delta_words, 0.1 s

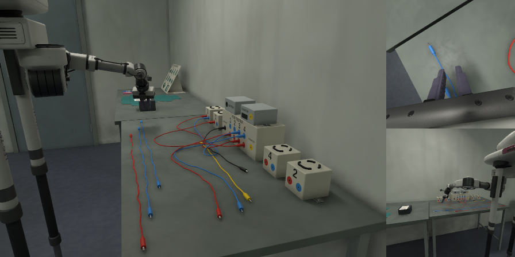R -263 305 1432, 2 91 42, 100 0 -5, 20. Base. Camera 1239, 0 29 96, 100 1 0

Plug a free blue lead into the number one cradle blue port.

R left 28 down 12 away 43 tipaway 1 ccw 8 B500500500
